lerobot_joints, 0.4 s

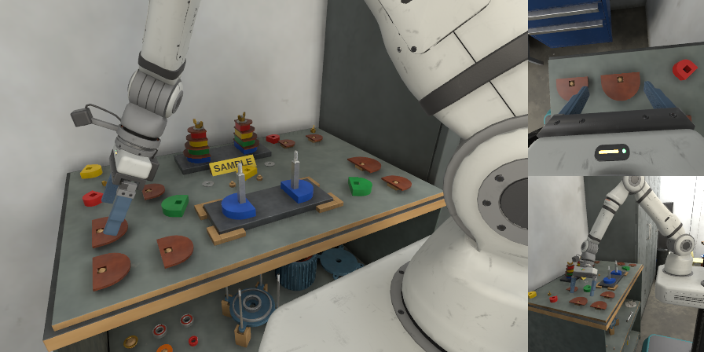R joints -24 36 113 60 31 65, 506 312 65, 1 50 -87, 100 -4 -1, 101. Torso joints 507. Base. Camera -33 296 372, 78 -42 -46, -48 -88 -1
{"j1.pos": -24.4, "j2.pos": 36.0, "j3.pos": 113.3, "j4.pos": 59.8, "j5.pos": 31.2, "j6.pos": 64.6, "grip.pos": 92, "t1.pos": 506.6, "forward.pos": 0.0, "left.pos": 0.0, "turn_left.pos": 0.0}

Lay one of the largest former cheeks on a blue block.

{"j1.pos": -26.6, "j2.pos": 38.8, "j3.pos": 110.2, "j4.pos": 61.0, "j5.pos": 30.2, "j6.pos": 65.6, "grip.pos": 92, "t1.pos": 506.7, "forward.pos": 0.0, "left.pos": 0.0, "turn_left.pos": 0.0}
